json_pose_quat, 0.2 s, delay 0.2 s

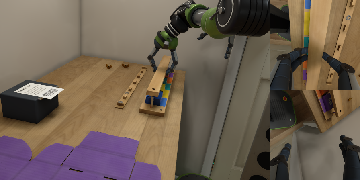R 230 -226 161, 41 0 -91, 91 0 41, 126, tips 0 -75 146, 12 74 147, -12 74 147. L 327 62 83, 1 1 -100, 92 40 1, 32, tips 0 25 145, 12 -24 146, -12 -24 146. Base. Camera -105 880 373, 52 -76 -39, -80 -59 9
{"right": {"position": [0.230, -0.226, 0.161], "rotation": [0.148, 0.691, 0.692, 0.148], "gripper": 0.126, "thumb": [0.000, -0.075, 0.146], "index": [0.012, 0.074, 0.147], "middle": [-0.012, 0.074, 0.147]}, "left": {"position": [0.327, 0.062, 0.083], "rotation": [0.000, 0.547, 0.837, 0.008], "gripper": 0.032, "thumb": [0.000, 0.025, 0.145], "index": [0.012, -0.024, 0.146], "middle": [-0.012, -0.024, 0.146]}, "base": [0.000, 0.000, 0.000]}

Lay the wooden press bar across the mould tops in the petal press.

{"left": {"position": [0.327, 0.061, 0.072], "gripper": 0.017, "thumb": [0.000, 0.004, 0.138], "index": [0.012, -0.005, 0.139], "middle": [-0.012, -0.005, 0.140]}}
